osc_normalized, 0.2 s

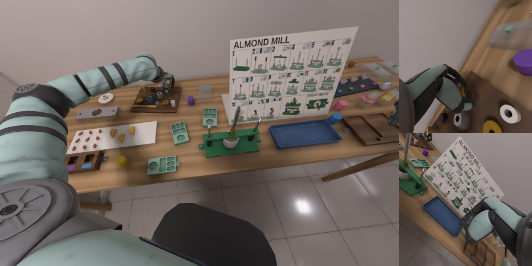R 442 -297 232, -2 -1 -100, 92 39 -2, 0, tips 18 37 68, 14 41 104, 5 37 62. L 641 340 39, 0 0 -100, -100 0 0, 10, tips 14 -24 90, 15 -54 92, 6 -38 53. Base. Head 17 46. Camera 172 24 468, 51 21 -84, 29 -96 -6

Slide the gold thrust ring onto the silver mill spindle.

[0.000, 0.000, 0.000, 0.000, 0.000, 0.000, 1.00, 0.000, 0.000, 0.000, 0.000, 0.000, 0.000, 0.000, 0.000, 0.000, -0.019, -0.030, 0.236, 0.000, -0.001, 0.007, 1.00, 0.000, 0.000, 0.000, 0.000, 0.000, 0.000, 0.000, 0.000, 0.000, 0.000, 0.000, 0.000, 0.000, 0.000]
